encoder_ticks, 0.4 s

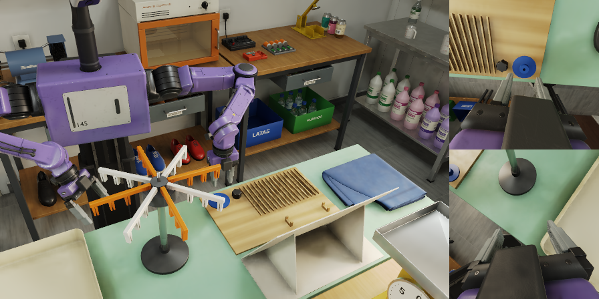R joints 125 46 45 140 50 40 -136, 391 -61 130, 35 44 -83, 78 -62 -1, 94. L joints 138 92 37 130 -61 -106 73, 370 354 121, -1 0 -100, 2 -100 0, 46. Torso joints 825. Base. Camera 1311 -13 1006, -74 29 -60, 34 94 3
3470,2570,2557,3642,2619,2509,506,94,3618,3100,2467,3524,1352,841,2881,46,825,0,0,2048

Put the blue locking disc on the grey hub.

3470,2570,2557,3642,2618,2509,507,94,3560,3100,2396,3525,1213,977,2906,46,825,0,0,2048
